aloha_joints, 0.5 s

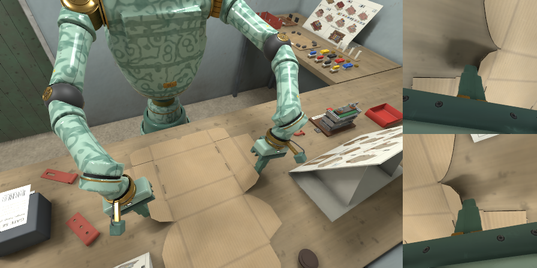R joints 66 24 -47 55 94 -100 50, 628 -230 44, 10 26 -96, -1 -96 -26, 0. L joints 84 22 -91 53 116 -75 50, 632 144 44, 10 -28 -95, 0 -96 28, 0. Torso joints 323. Base. Camera 880 -206 624, -59 31 -74, 40 91 6
[1.461, 0.376, -1.591, 0.928, 2.025, -1.310, 0.879, 0.00, 1.146, 0.426, -0.824, 0.957, 1.644, -1.753, 0.872, 0.00, 0.323, 0.000, 0.000, 0.000]

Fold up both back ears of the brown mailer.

[1.461, 0.323, -1.541, 0.939, 2.075, -1.272, 0.897, 0.00, 1.149, 0.371, -0.796, 0.990, 1.709, -1.735, 0.929, 0.00, 0.322, 0.000, 0.000, 0.000]
